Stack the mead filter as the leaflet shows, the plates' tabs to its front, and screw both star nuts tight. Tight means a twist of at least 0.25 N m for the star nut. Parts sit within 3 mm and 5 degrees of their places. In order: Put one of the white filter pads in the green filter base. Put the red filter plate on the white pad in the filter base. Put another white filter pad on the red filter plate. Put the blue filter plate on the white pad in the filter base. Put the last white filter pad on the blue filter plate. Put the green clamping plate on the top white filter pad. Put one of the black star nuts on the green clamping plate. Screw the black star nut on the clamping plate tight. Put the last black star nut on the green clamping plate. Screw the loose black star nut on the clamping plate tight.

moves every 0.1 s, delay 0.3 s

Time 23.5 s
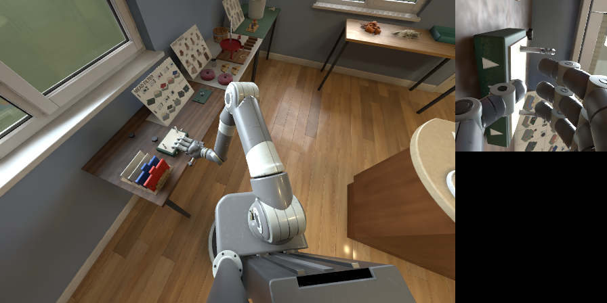C559 R426696375408516537485401506011t500482676i530516679m500516678r470517679e514590355

R492488490496500490500r500502500
R491485487494500487500
R489482483494500484500
R487480482493500482500
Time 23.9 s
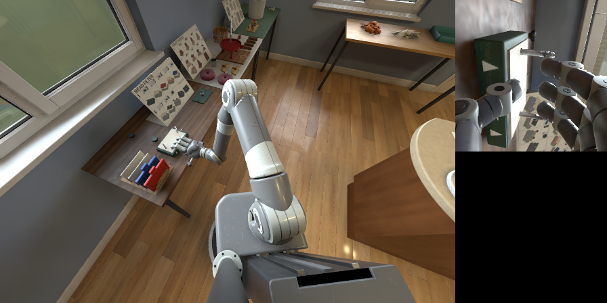C559 R425695374409521537481402508019t500478676i530520678m500520678r470520678e511585352

R486479481493500482500
R487480481493500482500
R487481480493500482500
R487481478493500482500
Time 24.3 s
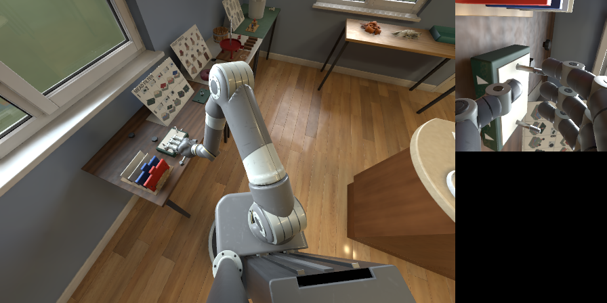C559 R421688367417544533459410516020t500477676i530520678m500521678r470521678e503562337

R487482475492499482500
R487483472492499482500
R487484471493500482500
R486485469493500482500
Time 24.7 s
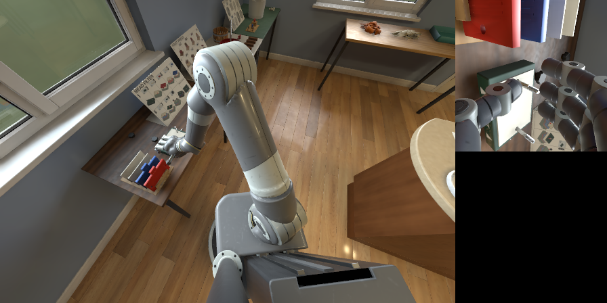C559 R415680358431567528437426525020t500477676i530521678m500521678r470521678e500545317

R486485468493500482500
R487487470493500482500
R487490471493499482500
R488495475493499483500
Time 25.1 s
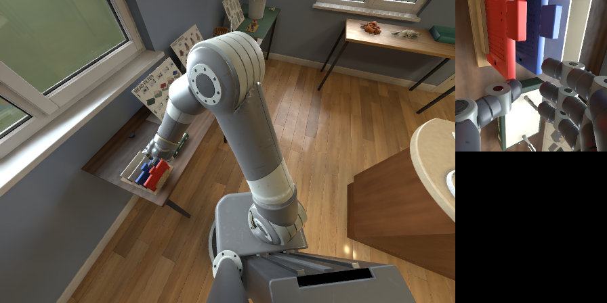C559 R410673344452586519420448531020t500477676i530521678m500521678r470521678e501538307

R491502483494500485500
R494505490495500489500
R497507495497500493500
R499506498498500496500
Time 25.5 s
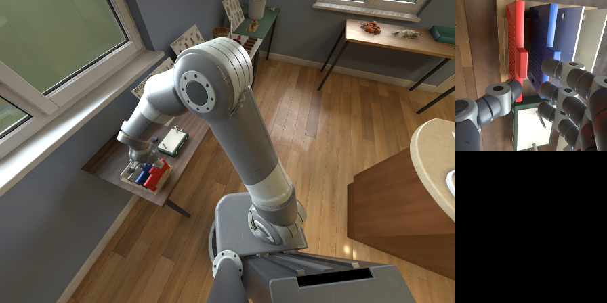C559 R406669331476597509410475535020t500477676i530521678m500521678r470521678e496539304

hold
hold
hold
R500504500
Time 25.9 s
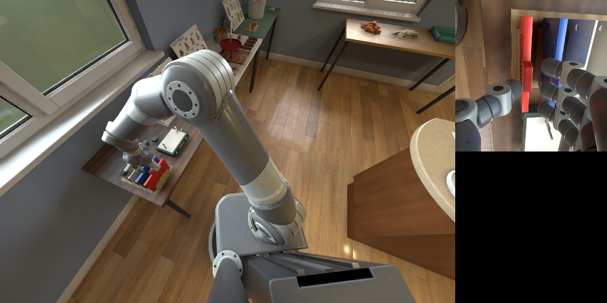C559 R404671328489599504407488536020t500477676i530521678m500521678r470521678e489544306

R500509501
R500515501
R500518500
R501516500
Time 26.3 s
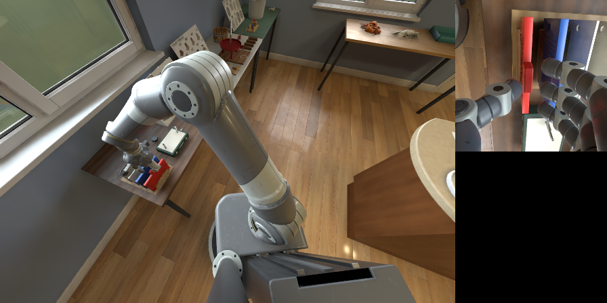C559 R404672328489599504407488536020t500477676i530521678m500521678r470521678e489544307

R500511500
R501505500
hold
R500500500
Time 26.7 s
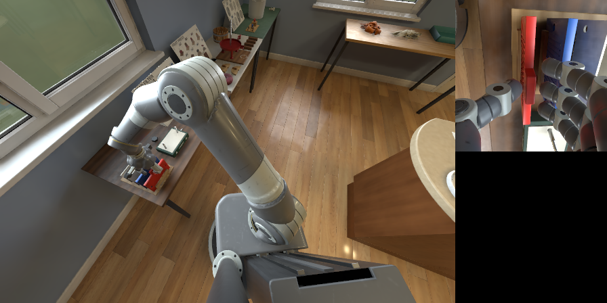C559 R404679328489599504407488536020t500477676i530521678m500521678r470521678e486547308

R500500500
Rt500504500i500495500m500496500r500497500
Rm500495500r500496500
Rt500504500i500494500
Rt500504500i500494500m500495500r500496500
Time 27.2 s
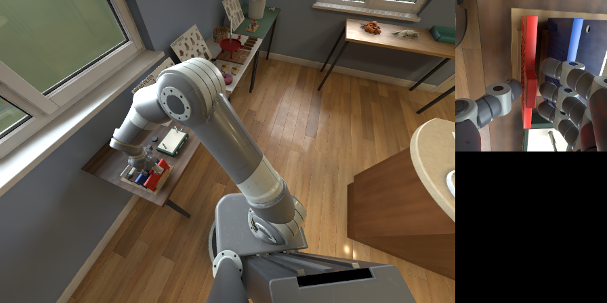C559 R404681328489599504407488536020t500477676i530521678m500521678r470521678e485548308

Rt500504500i500494500m500495500r500496500
Rt500504500i500494499m500495500r500496500
Rt500499500i500494500m500500499r500496500
Rm500501500r500496501
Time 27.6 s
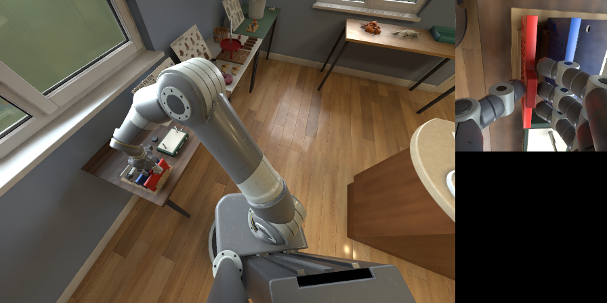C559 R404681328489599504407488536012t500481676i530515678m500516678r470517678e486548308

Rr500496500
Rr500495500
Rt500505499i500497499m500497499r500498499
Rt500512496i500494497m500493497r500496498
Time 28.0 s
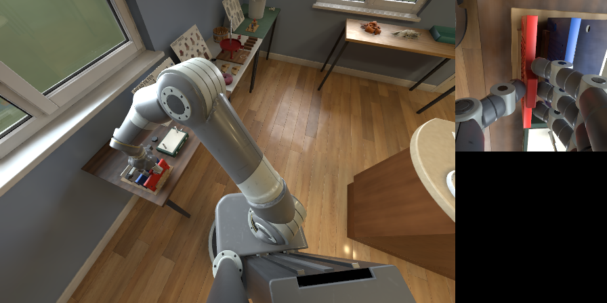C559 R404681328489599504407488536011t500481676i530508678m500515678r470512678e485548308

R500499500t500514495i500493497m500492497r500496498
R500494500t500514494i500493497m500491497r500495498
R500487500t500515493m500488495r500495498
R501476500t500516492i500496498m500485494r500495497
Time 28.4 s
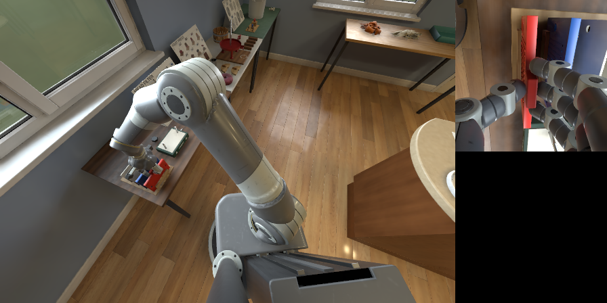C559 R404681328489599504407488536009t500483676i530506678m500515678r470508677e485548308

R502468501501500501500t500511495m500485494r500497499
R505466504502500503500t500511495i500496498m500482493r500497499
R510469508502500506500t500513494i500495498m500480492r500497499
R515478513503500510500t500516493i500495498m500478491r500496498
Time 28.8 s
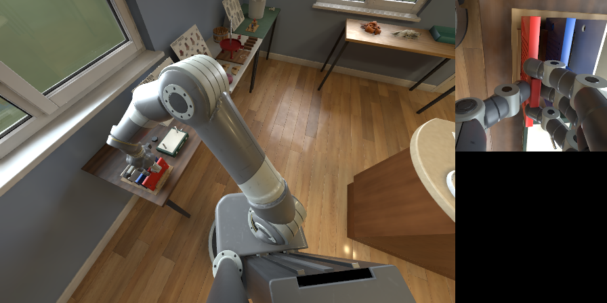C559 R405675328489599504407488536006t500488673i530499675m500518679r470503675e488545307

R519487517505500513500t500518491i500495498m500477490r500496498
R522493519506500515500m500476490
R524496521506500516500t500517492m500474489r500497499
R525498522506500517500
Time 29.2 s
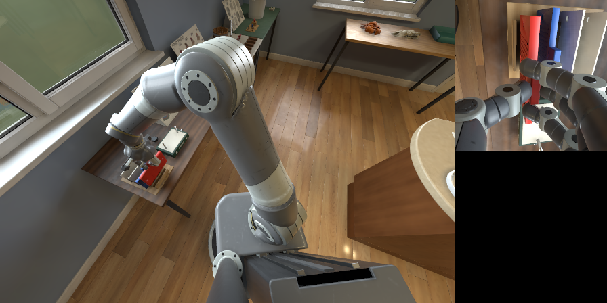C559 R408662332479597508409477535006t500489673i530495673m500518679r470499674e499537303

R524499521506500517500i500499500
R522499520506501516500t500515493m500472488
R520499518506501514500
R520499518506500514500i500499500m500471487r500499500e526504517
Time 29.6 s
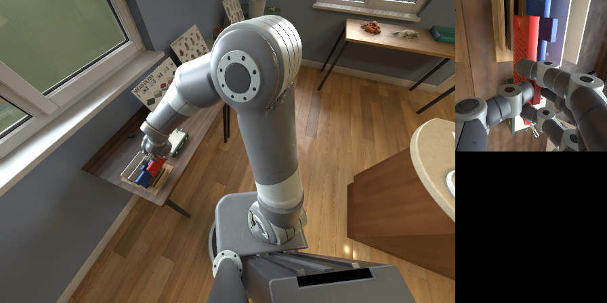C559 R418660341456588517418453532005t500491673i530492672m500519680r470496672e513531301

R522499520506500516500e528508522
R522500521506500517500e527512527
R520501522507500517500e525517533
R515505523507500518500e524526541
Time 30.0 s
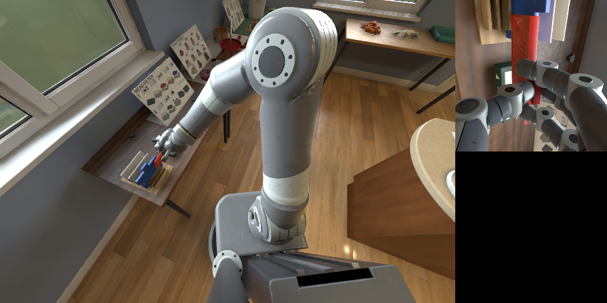C559 R427660350438575525431433527005t500492673i530491672m500520680r470495672e525531307

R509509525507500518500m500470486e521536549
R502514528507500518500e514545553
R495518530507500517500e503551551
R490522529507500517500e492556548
